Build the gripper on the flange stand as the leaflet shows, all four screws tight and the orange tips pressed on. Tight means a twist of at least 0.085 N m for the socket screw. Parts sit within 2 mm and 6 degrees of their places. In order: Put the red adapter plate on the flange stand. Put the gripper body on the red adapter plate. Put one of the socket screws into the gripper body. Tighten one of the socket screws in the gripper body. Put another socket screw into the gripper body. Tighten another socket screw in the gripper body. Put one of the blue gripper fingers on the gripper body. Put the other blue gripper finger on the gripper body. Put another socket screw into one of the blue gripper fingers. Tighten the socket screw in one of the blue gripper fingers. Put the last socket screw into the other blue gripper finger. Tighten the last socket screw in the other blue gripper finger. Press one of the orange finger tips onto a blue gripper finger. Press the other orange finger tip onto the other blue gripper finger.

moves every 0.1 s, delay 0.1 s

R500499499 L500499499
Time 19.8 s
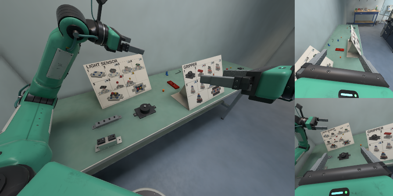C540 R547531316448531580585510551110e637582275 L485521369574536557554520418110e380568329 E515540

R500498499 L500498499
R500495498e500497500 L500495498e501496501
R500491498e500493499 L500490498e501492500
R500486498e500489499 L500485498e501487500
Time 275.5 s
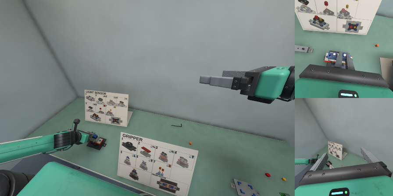C539 R547531317448531580585510551110e637582276 L401658345518576563596500471011e339564255 E515540

hold
L500505498
L500504498
L500503498
L500502498
L499502497
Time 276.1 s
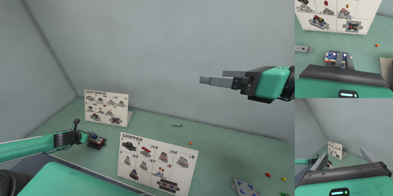C539 R547531317448531580585510551110e637582276 L401658345518576562596500471011e339563254 E515540

L499502498
hold
L499502499
L500502499
L501502499
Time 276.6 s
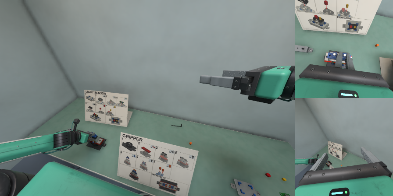C539 R547531316448531580585510551110e637582276 L401658345519576562596500471011e339563254 E515540

hold
hold
L502501498
L502501497
L501502497
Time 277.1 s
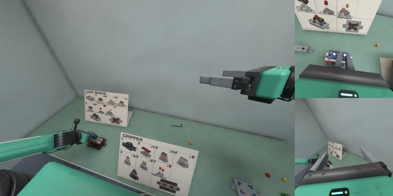C539 R547531316448531580585510551110e637582276 L401658345518577562596500472011e339563254 E515540

hold
L501502499
hold
hold
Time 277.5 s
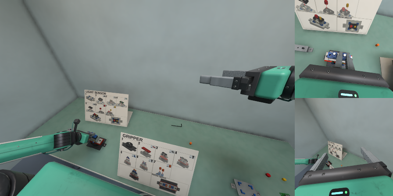C539 R547531316448531580585510551110e637582276 L401659345518577562596500472011e340563254 E515540

L501500499
L501501499499501500500
L501501499
L501501498499500500500
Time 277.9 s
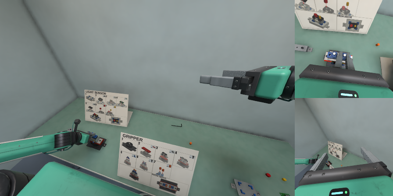C539 R547531316448531580585510551110e638582276 L401660345519577561596500471011e340563255 E515540

L501502498499500500500
L501503498498500499500
hold
L500504497498500500500
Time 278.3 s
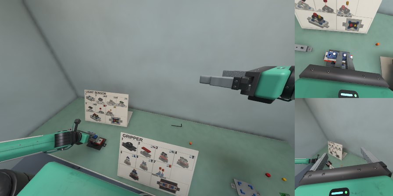C539 R547531316448531580585510551110e637582276 L401660345519578560596499471011e340563256 E515540

L500503497
hold
L500503498
L500499499500500500500
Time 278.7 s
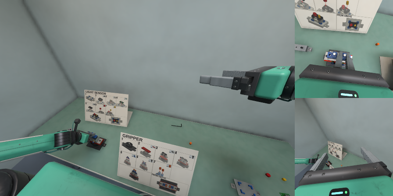C539 R547531316448531580585510551110e637582275 L401660345519578560596499471011e339563256 E515540

hold
hold
hold
hold
